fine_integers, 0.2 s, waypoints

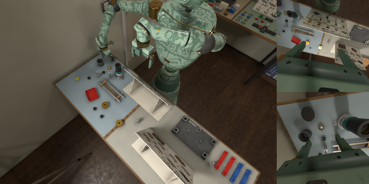R 421 -441 930, -1 1 -100, -6 100 1, 80. L 475 -3 1294, 0 0 -100, 0 100 0, 110. Base. Camera 924 343 1941, -38 -30 -87, -66 75 2
42106,-44115,93044,878,-31300,-159,8016,47536,-252,129386,16,-31400,-3,11000,0,0,0

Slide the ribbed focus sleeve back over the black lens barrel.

42592,-49855,90319,13361,-28378,-98,8016,47541,-241,129323,15,-31410,-3,11000,12,-11,-1
